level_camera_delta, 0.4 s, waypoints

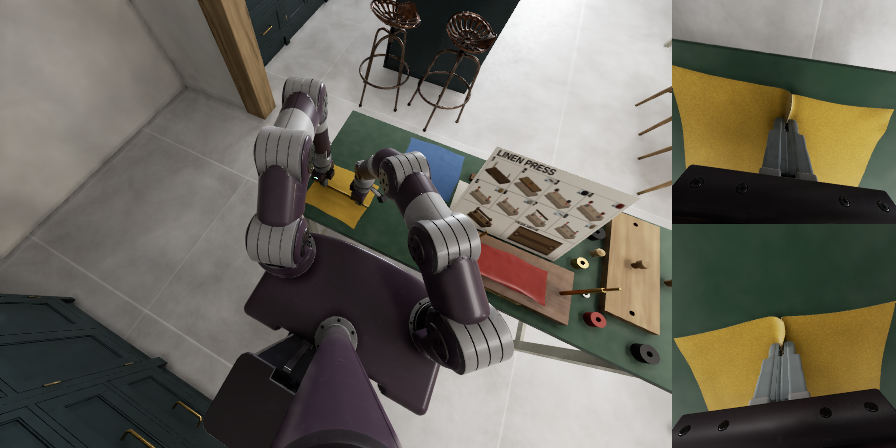R 99 842 429, 0 100 0, -50 0 -87, 3. L -52 842 518, 0 100 1, 50 -1 87, 2. Base. Camera 855, 0 93 36, 100 0 0

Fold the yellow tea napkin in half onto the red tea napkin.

R500498500500499500497 L500498500500500500498 B500501500
